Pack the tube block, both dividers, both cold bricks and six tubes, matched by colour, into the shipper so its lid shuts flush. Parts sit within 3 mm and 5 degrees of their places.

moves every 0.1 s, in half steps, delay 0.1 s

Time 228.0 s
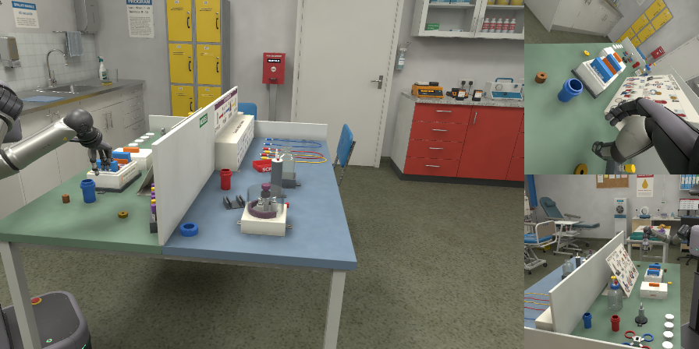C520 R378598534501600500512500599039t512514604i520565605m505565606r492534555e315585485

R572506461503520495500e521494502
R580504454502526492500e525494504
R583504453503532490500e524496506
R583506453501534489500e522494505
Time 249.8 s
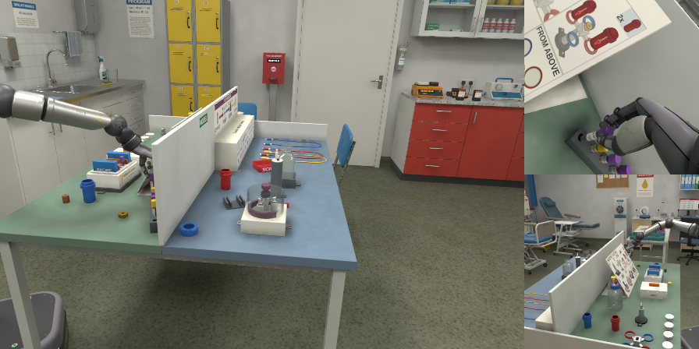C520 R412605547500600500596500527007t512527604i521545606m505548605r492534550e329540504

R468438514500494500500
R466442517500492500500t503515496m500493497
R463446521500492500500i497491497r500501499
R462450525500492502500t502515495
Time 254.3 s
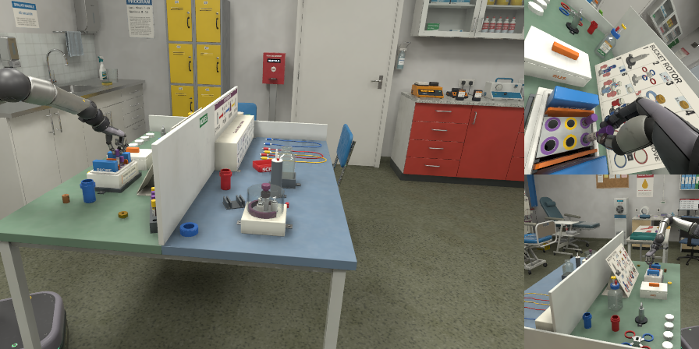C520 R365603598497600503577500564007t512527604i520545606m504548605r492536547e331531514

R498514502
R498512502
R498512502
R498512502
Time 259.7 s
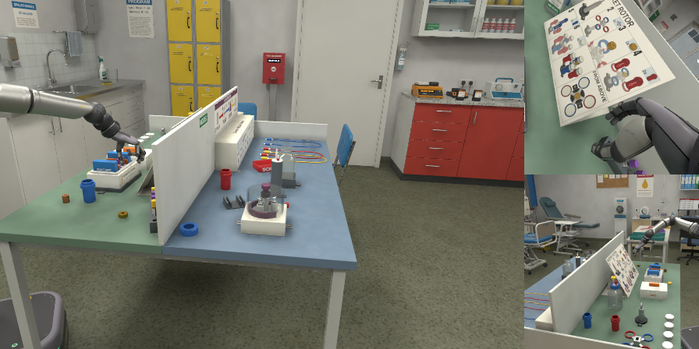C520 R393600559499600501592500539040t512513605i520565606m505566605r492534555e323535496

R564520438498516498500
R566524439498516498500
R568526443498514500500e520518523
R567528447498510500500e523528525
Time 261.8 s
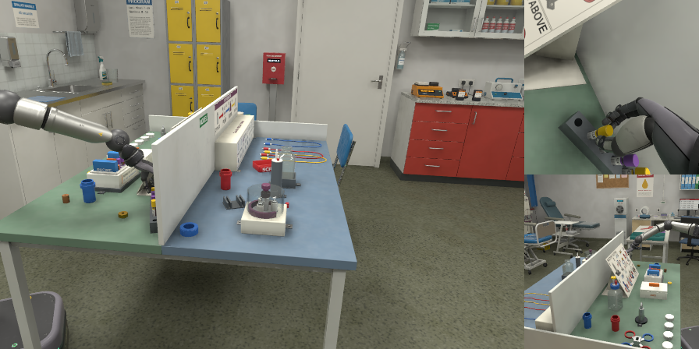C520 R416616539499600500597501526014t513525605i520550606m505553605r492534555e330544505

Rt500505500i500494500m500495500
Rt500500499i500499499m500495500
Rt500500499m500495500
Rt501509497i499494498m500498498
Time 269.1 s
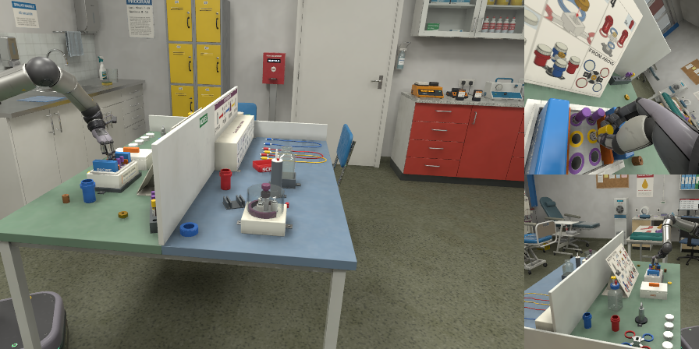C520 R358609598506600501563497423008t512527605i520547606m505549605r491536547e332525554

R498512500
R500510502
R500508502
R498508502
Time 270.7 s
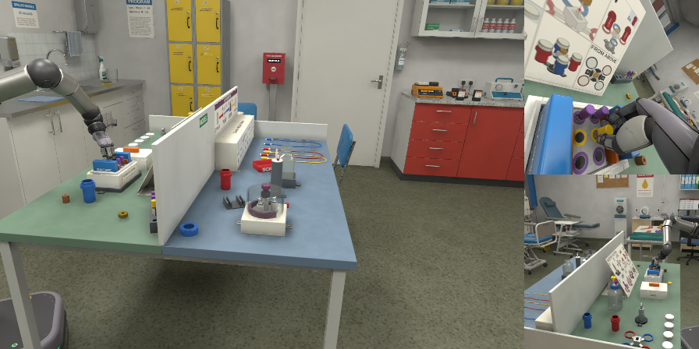C520 R358611598506600501563497423010t512526605i520548606m505549606r491536547e332526554

R498496500t500497500i500504500m500504500
R498494500t501494500i500510500m500508500r500499502
R498484500t501494499i499510499m500510499r500498505
R498472500t501497499i500507499m501510499r501498506
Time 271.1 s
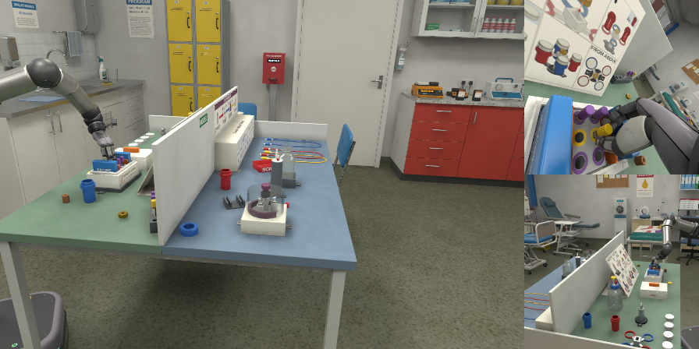C520 R358610598506600501563497423022t512521605i520556606m505555605r491535549e332526554

R498460500i500502499m501508500r501499505
R498456500r500499504
R498466502m500499501
Rm500496500
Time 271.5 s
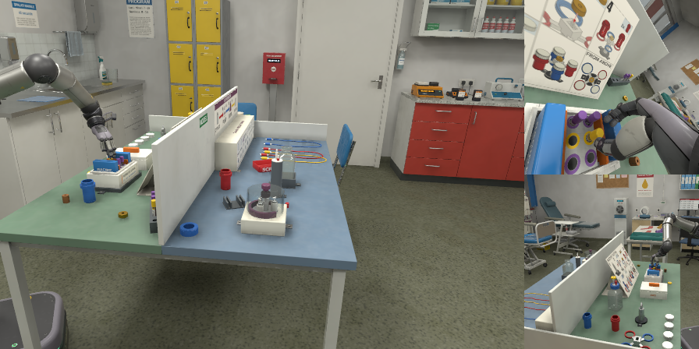C520 R358604598506600502563497423028t513520604i520558605m506562605r492534554e331523553

Rm500496500r500500501
hold
hold
R506488493500498500500t500493500i500507500m500507500
R512478484
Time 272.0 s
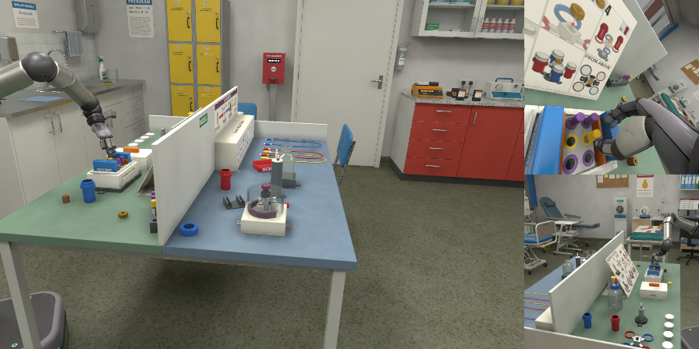C520 R358603598506600501563497423026t513520604i520558605m505558605r491534556e330521553

R525474471500496500500e502490462
R534476458500494500500e504492452
R549482443500490502500e505494438
R560484431500486502500e503494429
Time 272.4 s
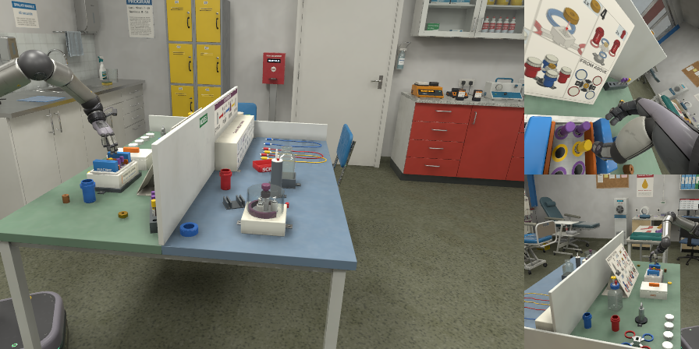C520 R362600594506600502565497424039t513514604i520565605m506565605r491534556e330520547

R573488419500484502500e501498420
R579492409500480502500e498504414
R584496404498478502500e496508413
R584498404498476502500e495514417
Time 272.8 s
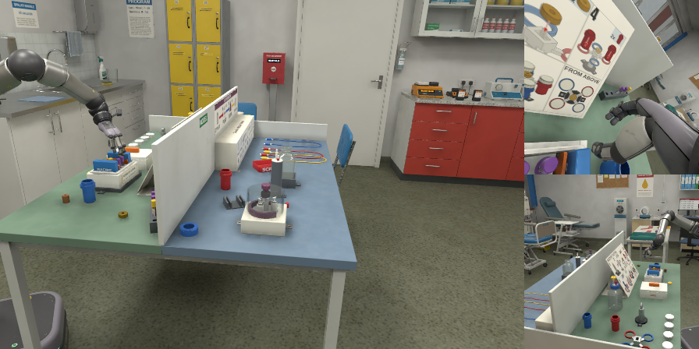C520 R374598581504600502572498430040t513513604i520565605m506566605r491534556e331519534

R583500407498476502500e494516425
R581504409498478502500e492520433
R576508412498478502500e492524441
R574510414498478502500
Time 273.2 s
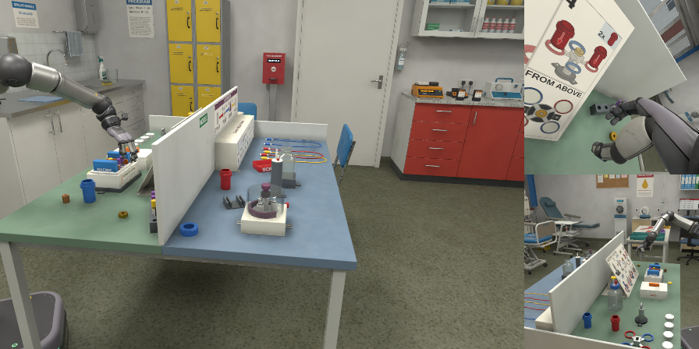C520 R389598564502600502581499442040t513513604i520565605m506566605r491534556e330522520

R571514417498480502500
R570518421500482502500
R568522423498484500500
R567524426498484500500
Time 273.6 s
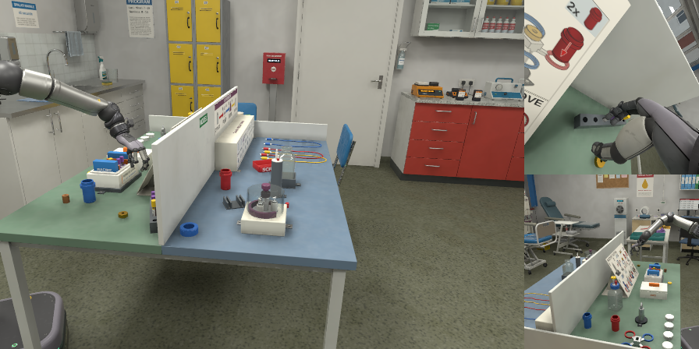C520 R403601547500600501588500453040t513513604i520565605m506566605r491534556e329528512

R562528430498486500500
R557528436500490500500e510540494
R546526447500494500500e511538498
R536522459
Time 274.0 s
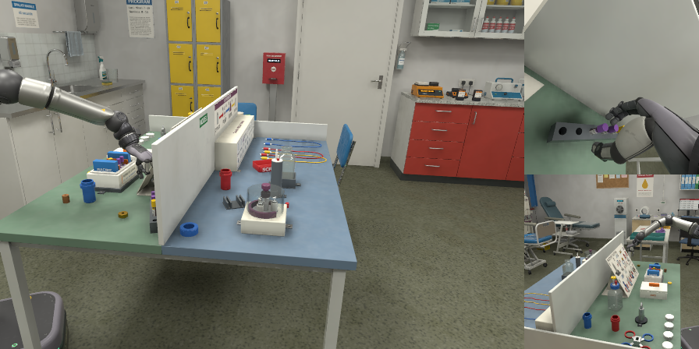C520 R414606535500600500592500460040t513513604i520565605m506566605r491534556e331534511

R520512476
hold
hold
hold
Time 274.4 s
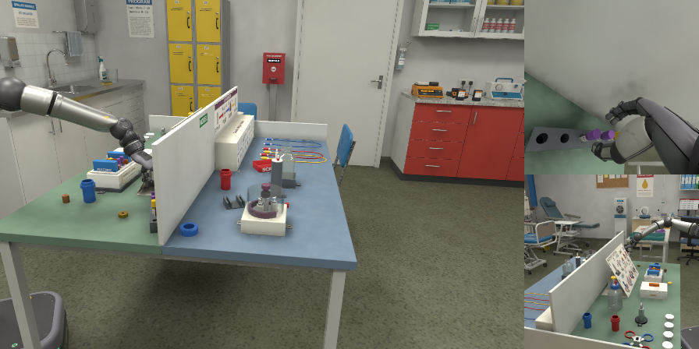C520 R418609531500600500592500461040t513513604i520565605m506566605r491534556e332536511

R498514502500498500500t500504500i500496500m500496500
R498530502t500505500i500495500m500495500
R498542502498498500500
R498538502t500504500i500495500m500495500
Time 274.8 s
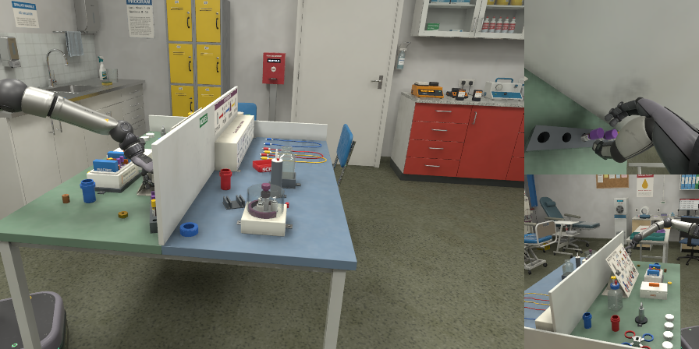C520 R418613531500600500592500462032t513517604i520561605m505561605r491534556e332538512

R498524502i500496500m500495500
Rt500503500i500496500
Rt500503500i500496500m500495500
Rt500503500i500496500m500495500
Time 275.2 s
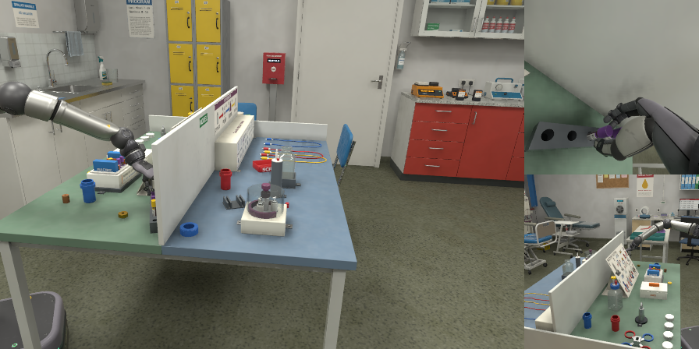C520 R418616531500600500592500462025t513520604i520557605m505557605r491534556e333539513

Rt500503500i500496500
Rt500503500i500495500m500495500
R498498502t500503500i500495500m500495500
Rt500504500i500495500m500495500
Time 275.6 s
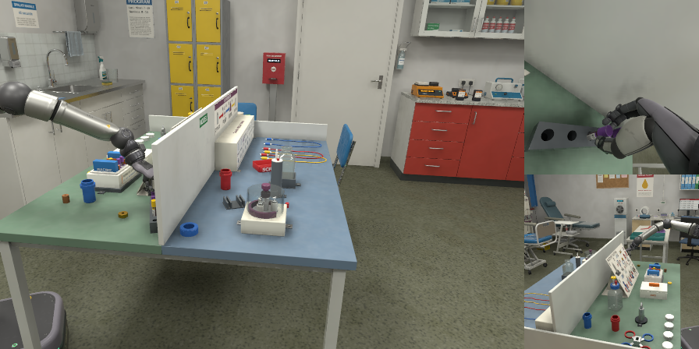C520 R418616531500600499592500462016t513523604i520552605m505551605r491534556e333539513

Ri500495500m500495500
Rt500502500i500495500m500495500
Rt500501500i500499500m500499500
Rt500508498i499498499m499498498r500500499
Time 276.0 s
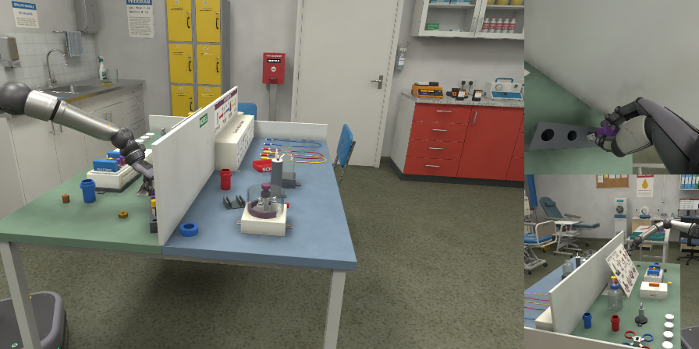C520 R418616531500600499592500462011t513524605i520547606m506547606r491534556e333539513

Rt501515496i499495498m499495497r500500497
Rt501518494i498493497m499493496
hold
Rt501511497m500493497r500500498
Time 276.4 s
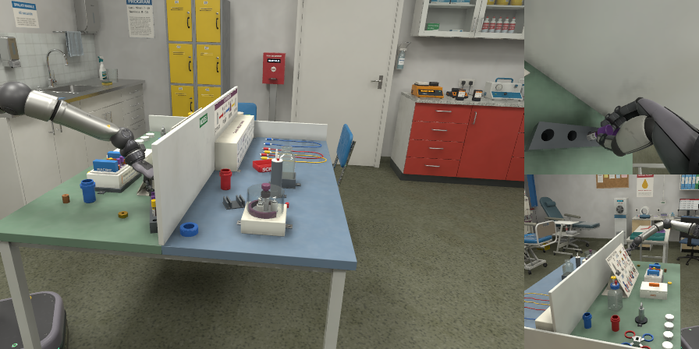C520 R418616531500600499592500462008t513527604i520548605m505547605r491534553e333539513

Rr500500498
Rr500500498
Rr500500498
hold
Rr500501498
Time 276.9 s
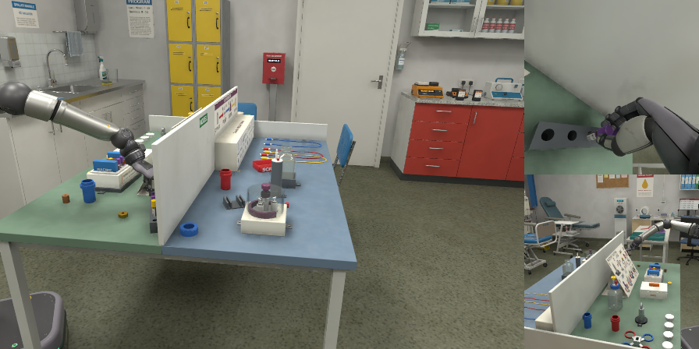C520 R418616531500600499592500462009t513526604i520548605m505547605r491534550e333539513

R498494502
R498478502
R498460502m500494498r500501498
R498446502
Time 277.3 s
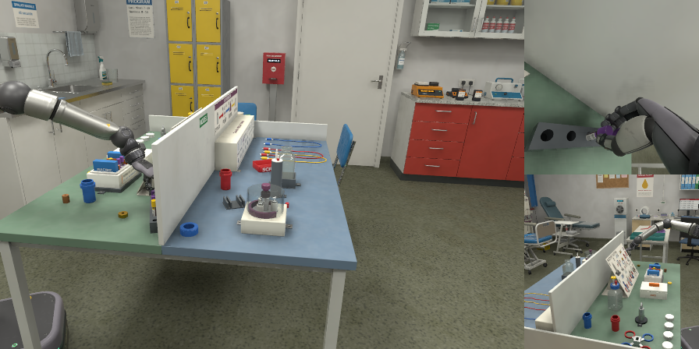C520 R418614531500600499592500462009t513526604i520547605m505547605r491535548e333538513

R494442501
R487438503500502500500e484476478
R478438506
R473436511500504500500
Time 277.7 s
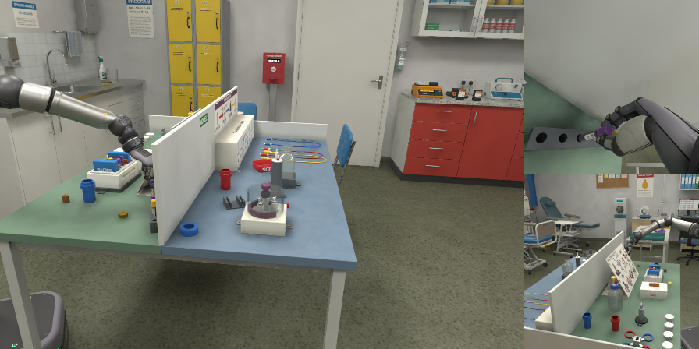C520 R417604531500600499592500461009t513526604i520547605m506547606r491535547e330533509

R468436514500506500500
R465436519500506500500
R460440522500508500500
R459446528500508500500
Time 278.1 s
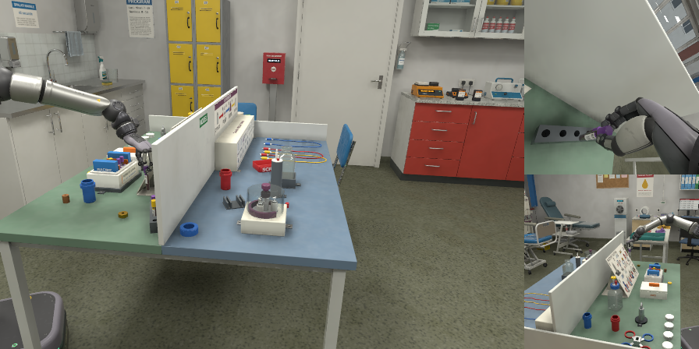C520 R412594534500600500591500459009t513526604i520547605m506547606r491535547e328529507

R456450532500508500500
R456454535500508500500
R453458539500510500500e487480495
R450462544502510500500t500512496i499494498m499494497r500501500
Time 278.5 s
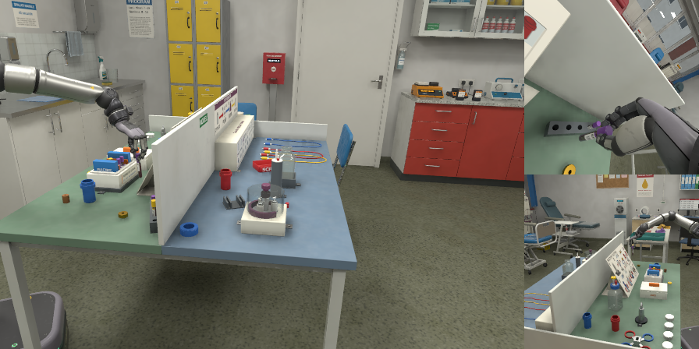C520 R404585540501600500588499453009t513526604i520547605m506547606r491535547e324523505

R446466550502510500500
R443470555500512500500
R440474559500512500500
R437478564500514502500
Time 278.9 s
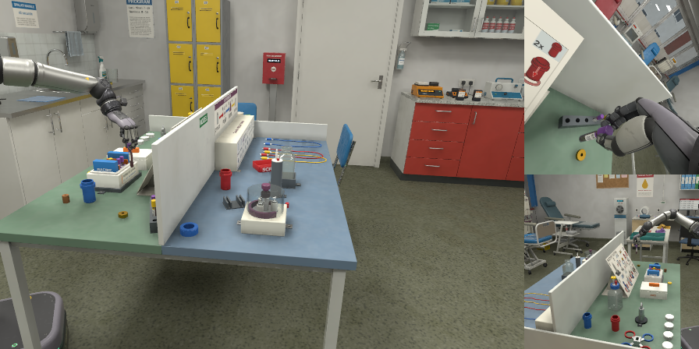C520 R396580547501600500585500448009t513526604i520548605m505547606r491536547e323520506

R436482568500514502500e500474531
R431486573500516502500e504476540
R428492579500516500500e506478546
R424496586502518500500
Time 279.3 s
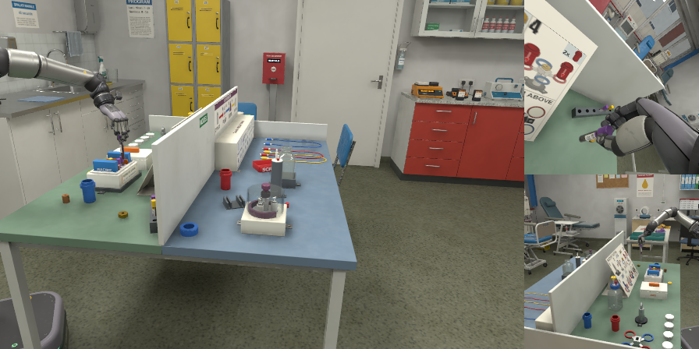C520 R383577561500600500580500440009t513526604i520548605m505547606r491536547e323514514

R421500589502518500500
R424502588500518500500
R427506582500516500500e505484571
R432510577500514500500t499511497e506492567
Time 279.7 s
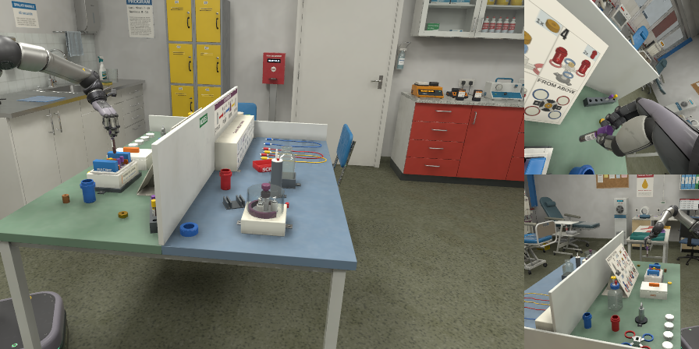C520 R370578576501600501573500431009t513526604i520548605m505547606r491536547e324509526

R438516570502512500500
R443518565502512500500
R446522560502510502500
R451526555500508502500
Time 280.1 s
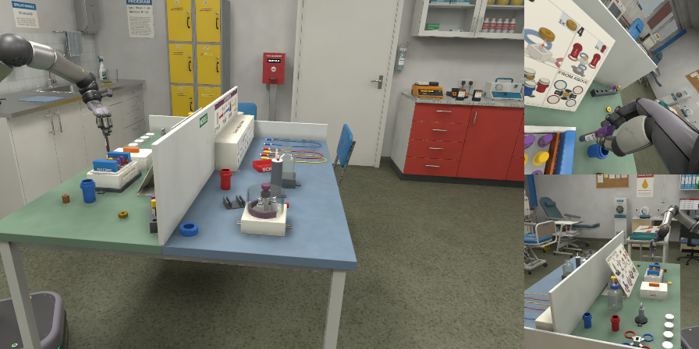C520 R360581588501600501568501426009t512526604i520547605m505547606r491536547e324509537

R457530550500508500500e507512553
R463536541
R468538534500506500500
R476542527
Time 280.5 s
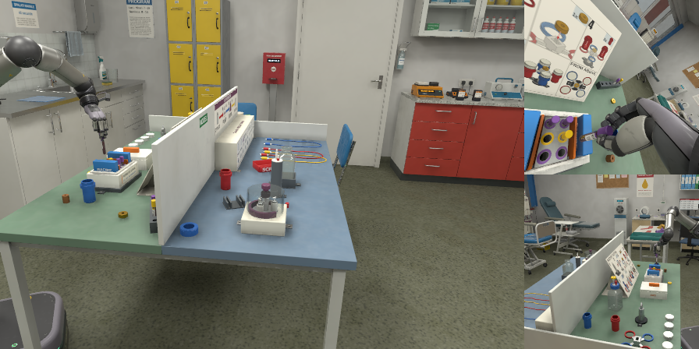C520 R354586595501600501565500424009t512526604i520547605m505547606r491536547e325510544

R481544522502504500500
R486546515
R490544508
R495530503
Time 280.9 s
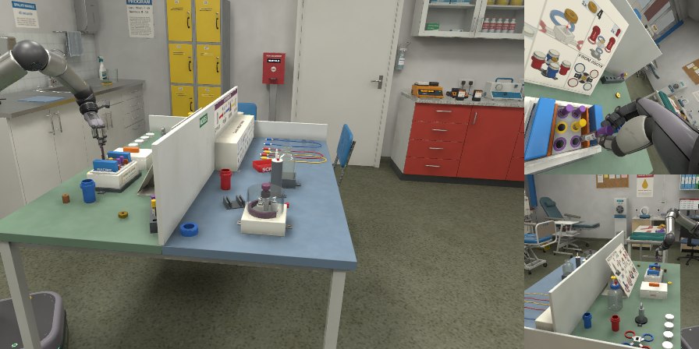C520 R351595598500600502563501423009t512526604i520547605m505547606r491536547e326514551

hold
hold
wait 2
R498502502496500499500
R500508502494500499500
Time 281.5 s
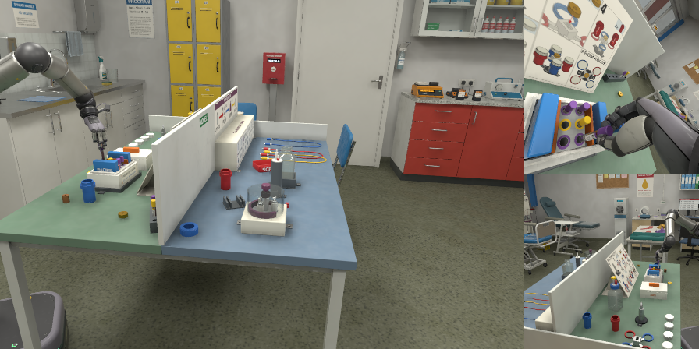C520 R351597598500600502563501423009t512526604i520547605m505547606r491536547e327515552

R500512502e506514511
R500512502
R498512500
R498512500
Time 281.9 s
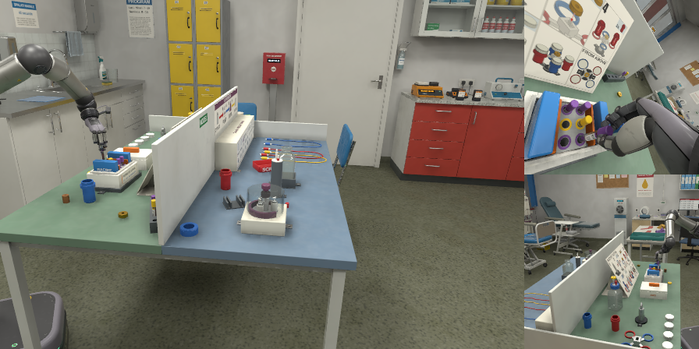C520 R351599599501600499563499423009t512526604i520547605m505547606r491536547e327517554

R498514500
R498514502
R498512502
R498512502
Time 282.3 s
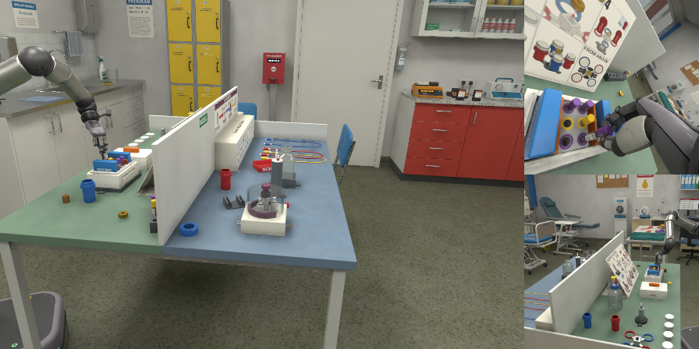C520 R351602598501600499563499423009t512526604i520547605m505547606r491536547e328518554

R498512500
R498514500
R498514500
R498512502
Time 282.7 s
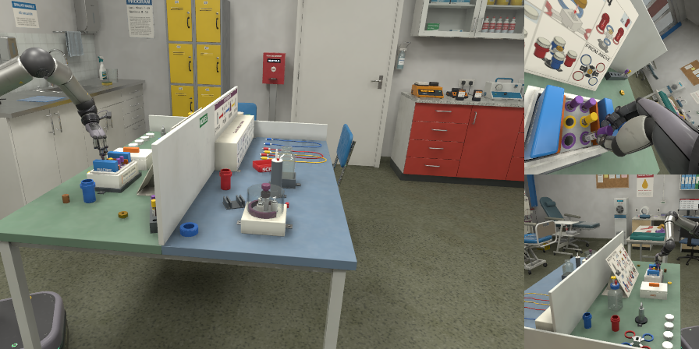C520 R351604598501600499563499423009t512526604i520547605m505547606r491536547e328519555

R498512502
R498512502
R498514500
R500512500
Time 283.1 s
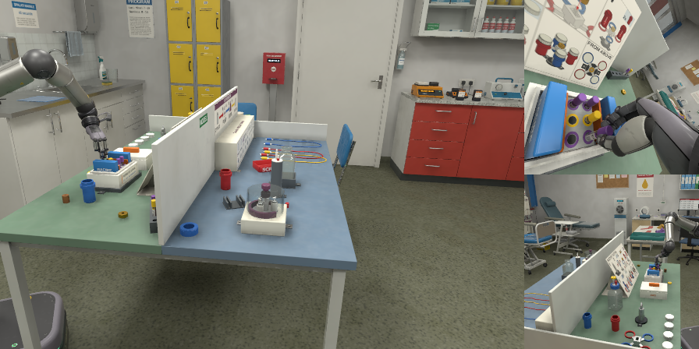C520 R351607598501600499563499423009t512526604i520547605m505547606r491536547e329520556

R500512500
R498512502
R498512502
R498512502
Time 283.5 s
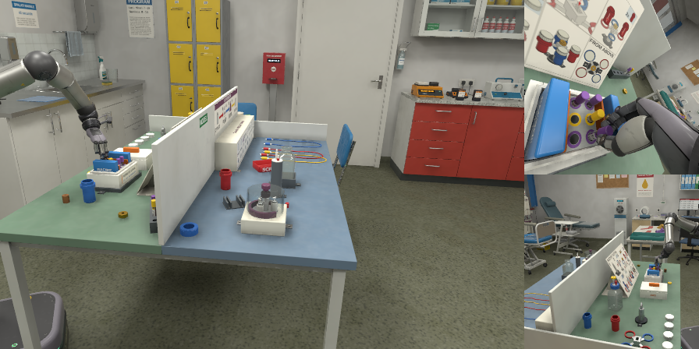C520 R351609598501600499563499423009t512526604i520547605m505547606r491536547e329521557

R498510500e506512501
R498510500
R498508500
hold
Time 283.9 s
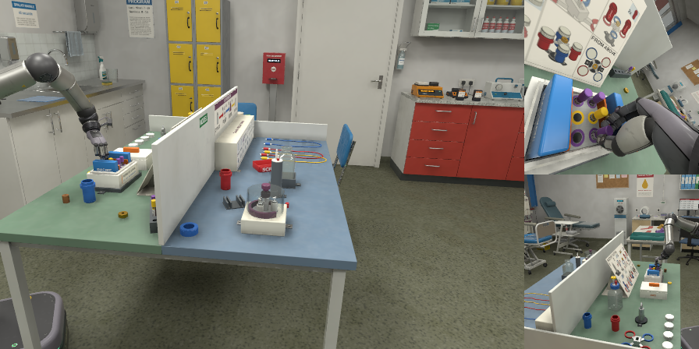C520 R351611598501600499563499423009t512526604i520547605m505547606r491536547e330523557

hold
R498498500t501514496i499493498m500493496
hold
hold
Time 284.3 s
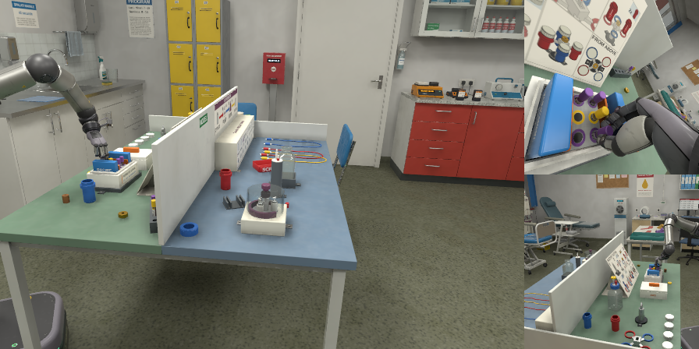C520 R351611598501600499563499423008t512526604i520547606m505547605r491536547e330523557

hold
hold
hold
R498498502t501507498i499496499m500496498
Rt500501500i500499500m500499500
